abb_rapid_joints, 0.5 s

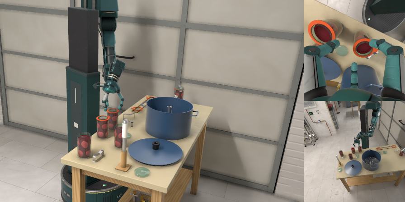R joints 119 19 106 -28 -94 -144, -172 -351 153, -1 -1 -100, 96 26 -1, 82, tips 0 -49 152, 43 25 153, -42 24 152. Torso joints 699. Base. Camera -1260 -1636 793, 70 63 -33, 68 -73 7
MoveAbsJ [118.8,18.9,106.0,-27.9,-93.5,-143.7], vmax, fine, tool0;
g_MoveTo 81.6;
Set_thumb [0.0,-49.1,152.2];
Set_index [42.8,24.7,152.5];
Set_middle [-42.3,24.4,152.1];
Set_torso [699.1];
Set_base [0.0,0.0,0.0];

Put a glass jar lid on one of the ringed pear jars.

MoveAbsJ [98.1,4.4,123.5,-34.5,-101.9,-136.0], vmax, fine, tool0;
g_MoveTo 82.0;
Set_thumb [0.0,-48.7,152.2];
Set_index [43.0,25.0,152.5];
Set_middle [-42.3,24.6,152.1];
